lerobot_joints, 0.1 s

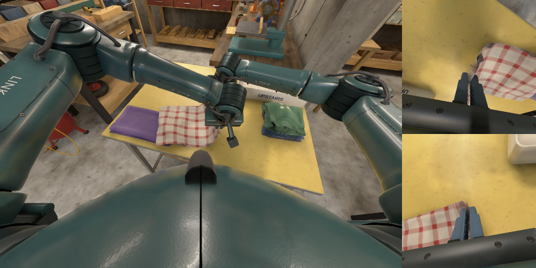R joints 79 23 -87 83 -124 70 66, 607 -69 926, 48 7 -87, -1 -100 -9, 5. L joints 98 1 -109 100 -109 74 -77, 425 -69 927, 40 -1 -92, 2 100 1, 6. Torso joints 406. Base. Head 0 54. Camera 102 0 1324, 58 0 -81, 0 -100 0
{"right_j1.pos": 78.7, "right_j2.pos": 23.1, "right_j3.pos": -86.9, "right_j4.pos": 82.6, "right_j5.pos": -123.8, "right_j6.pos": 69.6, "right_j7.pos": 66.2, "right_grip.pos": 5, "left_j1.pos": 97.9, "left_j2.pos": 1.0, "left_j3.pos": -108.9, "left_j4.pos": 100.3, "left_j5.pos": -109.5, "left_j6.pos": 74.5, "left_j7.pos": -76.9, "left_grip.pos": 6, "t1.pos": 406.5, "forward.pos": 0.0, "left.pos": 0.0, "turn_left.pos": 0.0, "pan.pos": 0.0, "tilt.pos": 54.3}

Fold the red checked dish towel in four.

{"right_j1.pos": 80.4, "right_j2.pos": 19.9, "right_j3.pos": -85.9, "right_j4.pos": 81.5, "right_j5.pos": -123.2, "right_j6.pos": 71.6, "right_j7.pos": 67.2, "right_grip.pos": 6, "left_j1.pos": 100.4, "left_j2.pos": 6.4, "left_j3.pos": -107.8, "left_j4.pos": 105.8, "left_j5.pos": -108.6, "left_j6.pos": 74.7, "left_j7.pos": -77.2, "left_grip.pos": 6, "t1.pos": 406.5, "forward.pos": -0.1, "left.pos": -0.2, "turn_left.pos": 0.0, "pan.pos": 0.0, "tilt.pos": 54.3}
